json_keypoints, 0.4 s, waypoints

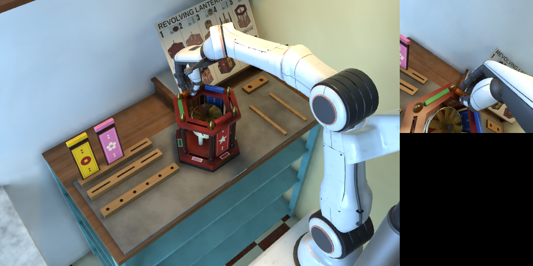R 699 -45 231, 1 1 -100, 100 -1 1, 7, tips 21 51 176, 34 80 178, 9 80 177, -14 59 82, -30 54 77. Base. Camera -92 539 1129, 52 -41 -75, -64 -77 -2
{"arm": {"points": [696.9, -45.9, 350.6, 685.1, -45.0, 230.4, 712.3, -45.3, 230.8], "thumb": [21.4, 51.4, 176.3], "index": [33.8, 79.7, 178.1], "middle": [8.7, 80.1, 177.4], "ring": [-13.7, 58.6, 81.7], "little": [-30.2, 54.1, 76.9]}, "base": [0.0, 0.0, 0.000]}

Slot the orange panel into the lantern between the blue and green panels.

{"arm": {"points": [697.1, -46.1, 351.1, 681.2, -45.3, 230.9, 716.7, -45.7, 231.4], "thumb": [21.3, 46.1, 176.5], "index": [33.9, 85.6, 178.2], "middle": [8.9, 85.6, 177.6], "ring": [-13.5, 58.5, 82.7], "little": [-29.5, 54.2, 77.5]}}
